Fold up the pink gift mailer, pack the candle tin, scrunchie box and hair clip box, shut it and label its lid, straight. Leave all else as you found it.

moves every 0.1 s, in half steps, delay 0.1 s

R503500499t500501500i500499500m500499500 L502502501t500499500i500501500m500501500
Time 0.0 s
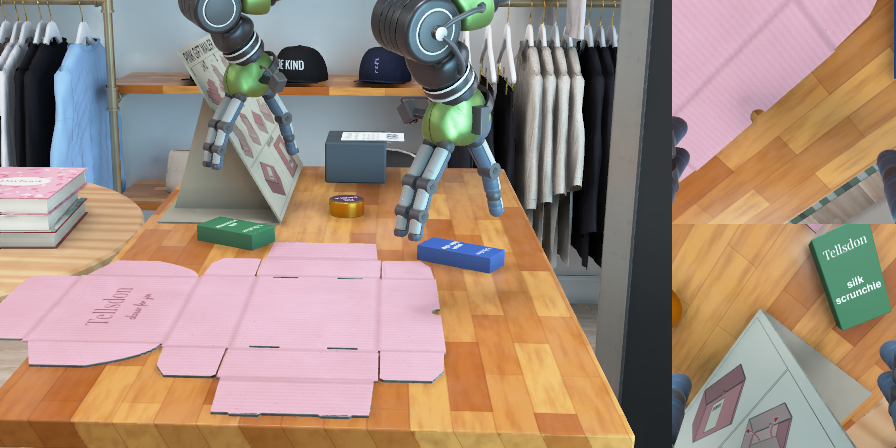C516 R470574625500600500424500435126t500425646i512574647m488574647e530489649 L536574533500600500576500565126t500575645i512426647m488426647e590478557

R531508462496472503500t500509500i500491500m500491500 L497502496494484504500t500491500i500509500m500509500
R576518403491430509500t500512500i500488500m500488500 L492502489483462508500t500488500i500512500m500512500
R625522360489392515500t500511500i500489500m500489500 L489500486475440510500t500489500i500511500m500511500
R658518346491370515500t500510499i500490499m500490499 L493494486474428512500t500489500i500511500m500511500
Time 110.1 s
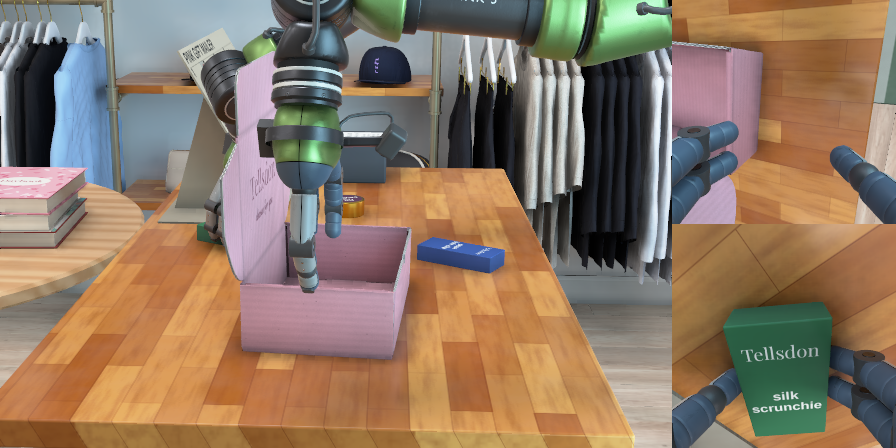C516 R466597601480597513447500415053t500465646i512536647m488535647e535490579 L496566471505594534488534407064t500541645i512460647m488460646e582507468

Rt500503500i500499500m500498500
Rt500508499i500497500m500495499
Rt500512498i500494499m500492498
Ri500493499
R499486502t500511498i500491499m500491499 L516502494497500501500
R499456502 L538502485490498502500
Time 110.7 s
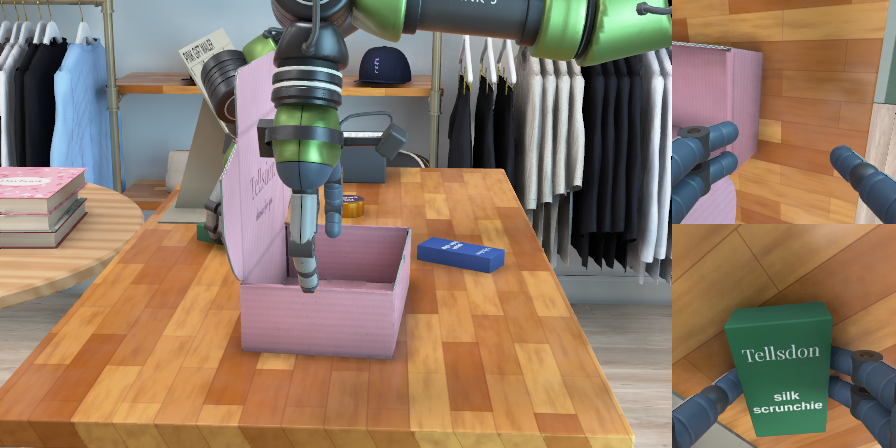C516 R466597601480597513447500415051t500467645i512535647m488535647e535490579 L496566471505594534487534407064t500541645i512460647m488460646e582507468

R500428500m500491499 L563502474486496502500
R505408498 L579500468483496503500
R515394496 L598500460479496503500
R533390491500498500500 L615502452474494503500
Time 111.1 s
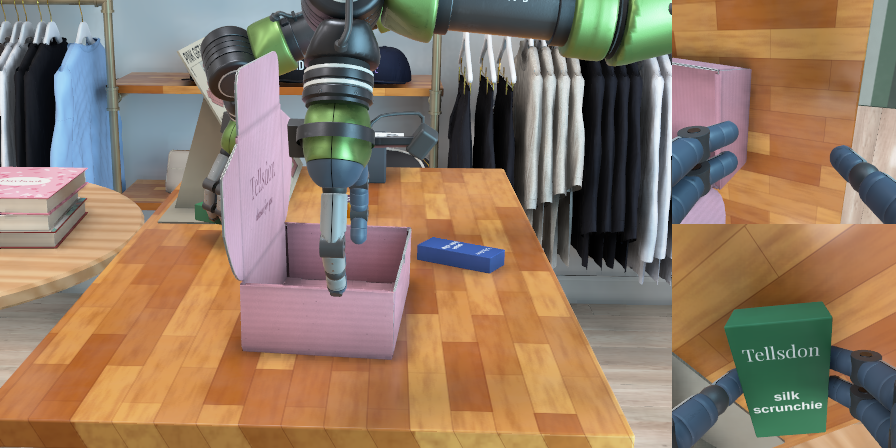C516 R465588601480597513447500415051t500467645i512534647m488534647e545496579 L504566468503596528489528405064t500541645i512460647m488460646e591507468

R567414479500492500500 L627502447472492503500
R604448467500488500500 L629502446471492502500
R635478457500484500500 L632502445470492503500
R650492453500484500500 L623502449471494502500
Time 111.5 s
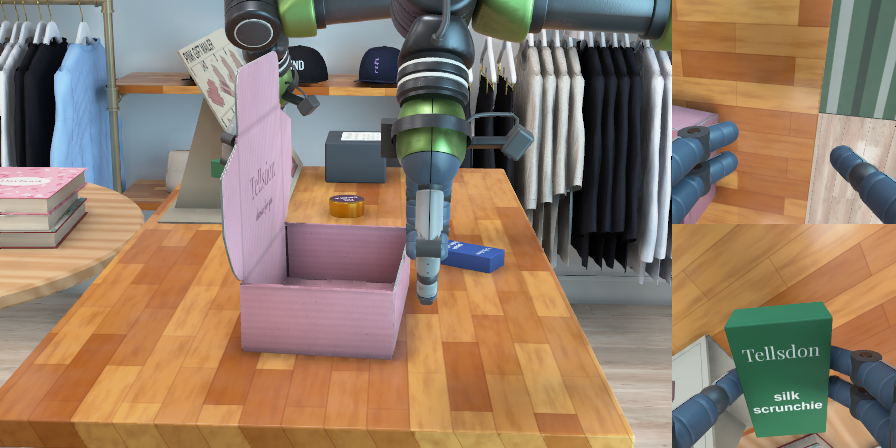C516 R474573598479597512450500413051t500467645i512534647m488534647e562503578 L524566459501599513492513401064t500541645i512460647m488460646e611503468

R656500449500484500500 L587500466479496501500
R656502449500484500500 L544500481
R653504450500484500500
R641504449500484500500
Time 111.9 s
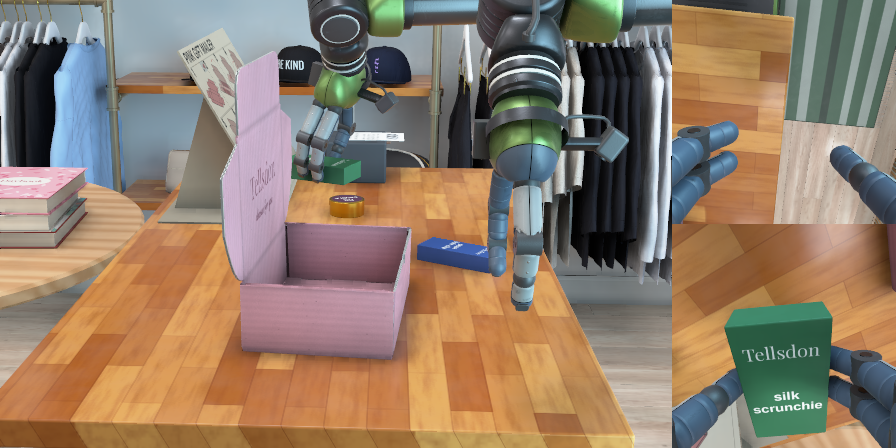C516 R500571590478597510458500409051t500467645i512534647m488534647e589507579 L540565452499600500495500400064t500541645i512460647m488460646e626497467

R602504442500486500500
R554502428500488500500
R503502400498488499500
R472502372498488499500
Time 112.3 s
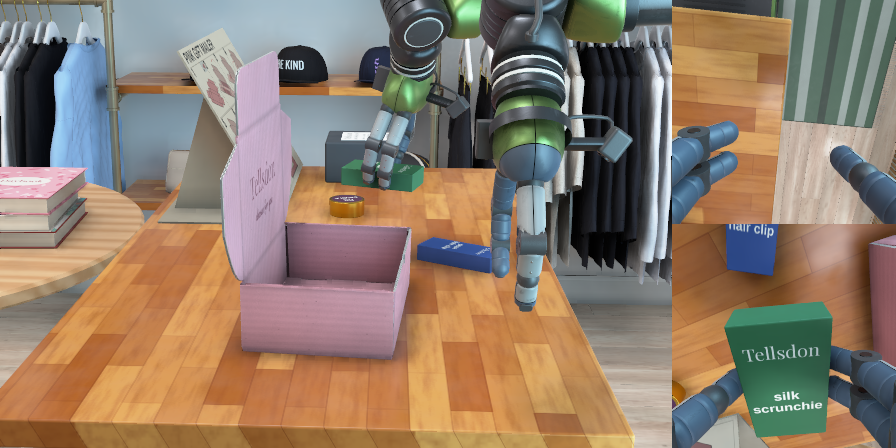C516 R519571580477597509466500406051t500467645i512534647m488534647e607505584 L540565452500600500495500400064t500541645i512460647m488460646e626497467

R454502353498486499500
R449502346498486499500
R449502344498484499500
R449500344497484501500
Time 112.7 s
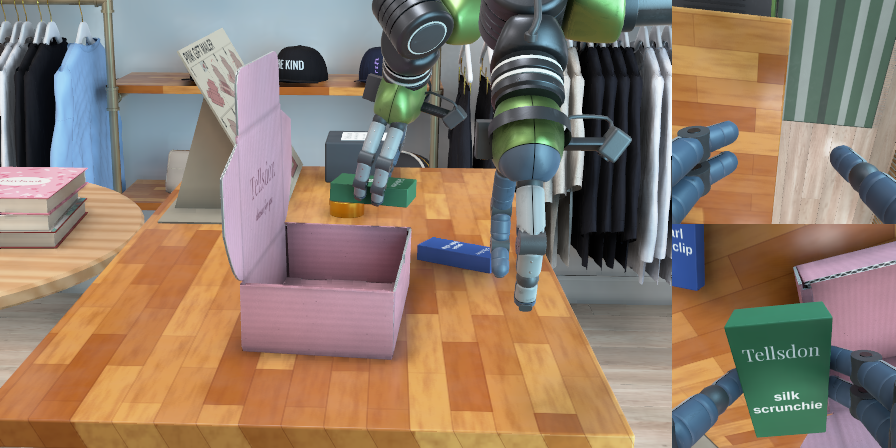C516 R513572558476597507473500404051t500467645i512534647m488534647e594507582 L540566452500600500495500400064t500541645i512460647m488460646e626497467

R451500345496484503500 L502502501
R451502349497486501500
R455516360498488499500
R463524381499492497500
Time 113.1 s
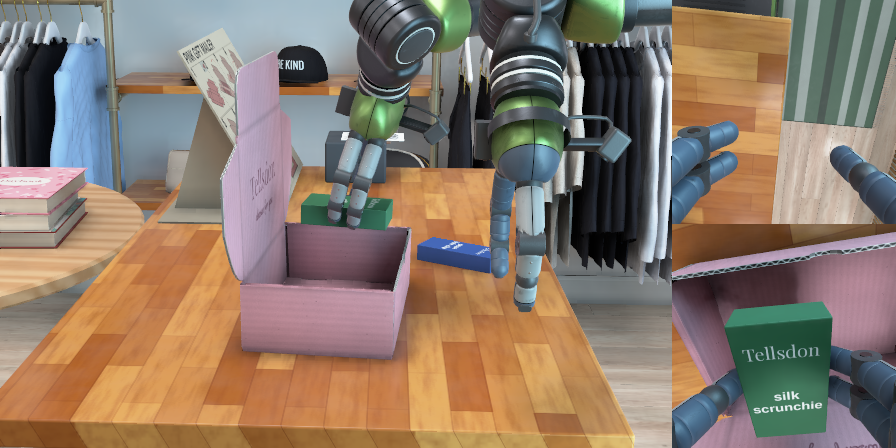C516 R505572531475597504482499402051t500467645i512534647m488534647e579506569 L540566452500600500495500400064t500541645i512460647m488460646e626497467

R477522423501494498500
R489512462
hold
hold
